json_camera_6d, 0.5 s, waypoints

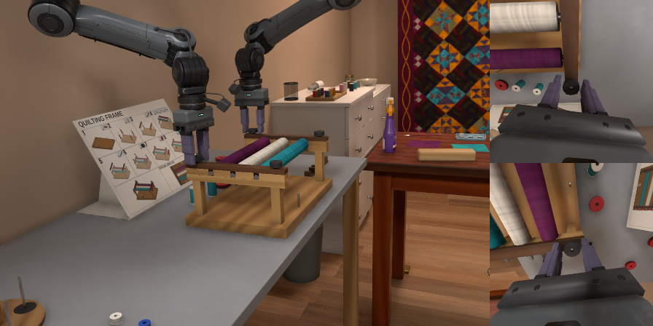R 26 -105 1474, 5 96 26, -92 -5 39, 39. L -118 -13 1181, 5 97 26, -61 23 -76, 39. Base. Camera 1262, -6 -96 -26
{"right": {"position": [0.026, -0.105, 1.474], "rotation": [-0.393, 0.257, -0.883, -0.918, -0.053, 0.393], "gripper": 0.039}, "left": {"position": [-0.118, -0.013, 1.181], "rotation": [0.794, 0.115, -0.597, -0.605, 0.234, -0.761], "gripper": 0.039}, "base": [0.000, 0.000, 0.000]}

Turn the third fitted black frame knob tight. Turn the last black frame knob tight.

{"right": {"position": [0.025, -0.106, 1.475], "rotation": [0.368, 0.221, -0.903, -0.928, 0.142, -0.344], "gripper": 0.039}, "left": {"position": [-0.118, -0.015, 1.181], "rotation": [0.986, -0.094, 0.141, 0.160, 0.247, -0.956], "gripper": 0.039}, "base": [0.000, 0.000, 0.000]}
